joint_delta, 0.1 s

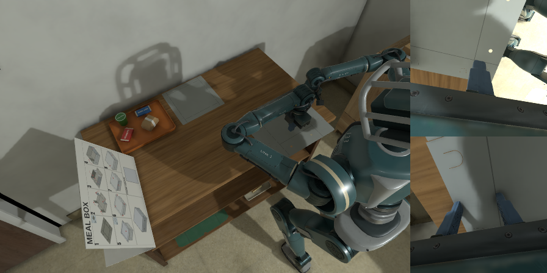R joints 88 37 -97 105 -94 82 -111, 440 -130 13, 1 0 -100, 1 100 0, 60. L joints 93 27 -84 120 -85 96 4, 339 53 108, 1 1 -100, -100 -1 -1, 0. Torso joints 298. Base. Camera -83 639 1075, 51 -22 -83, -50 -86 -8

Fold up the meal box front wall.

R497500497499497497498500 L493486501607510491622500 B500500500
